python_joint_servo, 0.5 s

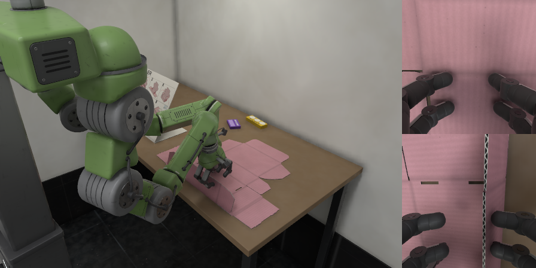R joints -14 -16 46 85 129 129 -27, 482 -114 840, 22 -2 -98, -97 12 -22, 44, tips 18 -30 130, 18 30 130, -18 30 131, -18 -30 131. L joints -20 27 26 42 143 115 -115, 587 9 796, 1 -2 -100, -11 -99 2, 39, tips 18 29 146, 18 -26 144, -18 -25 144, -18 38 145. Torso joints 692. Base. Camera -217 -720 1541, 63 61 -49, 70 -72 0
right.servo_j([-0.250, -0.278, 0.801, 1.480, 2.256, 2.254, -0.467])
right.gripper.move(0.044)
right.move_thumb(0.018, -0.030, 0.130)
right.move_index(0.018, 0.030, 0.130)
right.move_middle(-0.018, 0.030, 0.131)
right.move_ring(-0.018, -0.030, 0.131)
left.servo_j([-0.344, 0.467, 0.459, 0.729, 2.492, 2.015, -2.010])
left.gripper.move(0.039)
left.move_thumb(0.018, 0.029, 0.146)
left.move_index(0.018, -0.026, 0.144)
left.move_middle(-0.018, -0.025, 0.144)
left.move_ring(-0.018, 0.038, 0.145)
torso.move(0.692)
base.move(0.000, 0.000, 0.000)

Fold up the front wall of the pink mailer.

right.servo_j([-0.214, -0.122, 0.734, 1.324, 2.296, 2.214, -0.468])
right.gripper.move(0.041)
right.move_index(0.018, 0.026, 0.130)
right.move_middle(-0.018, 0.026, 0.130)
right.move_ring(-0.018, -0.030, 0.130)
left.servo_j([-0.349, 0.477, 0.423, 0.710, 2.492, 1.973, -1.988])
left.gripper.move(0.048)
left.move_thumb(0.018, 0.032, 0.147)
left.move_index(0.018, -0.032, 0.146)
left.move_middle(-0.018, -0.031, 0.147)
left.move_ring(-0.018, 0.033, 0.147)
torso.move(0.691)
